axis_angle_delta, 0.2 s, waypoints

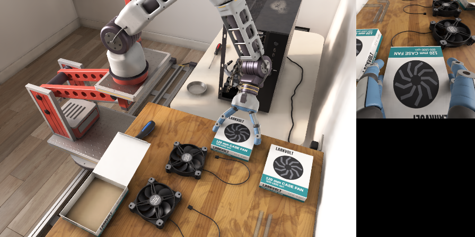R 841 -159 38, 0 -75 -67, -100 0 0, 126, tips 18 -73 146, 18 73 146, -18 77 144, -18 -77 145. Base. Camera 955 -800 794, -32 61 -72, 91 42 -5

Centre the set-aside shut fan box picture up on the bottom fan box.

position: 0.0 0.0 -0.1; thumb: 0.0 0.0 0.0; index: 0.0 -0.2 0.0; middle: 0.0 0.1 -0.1; ring: 0.0 0.0 0.0
base: 0.0 0.0 0.0
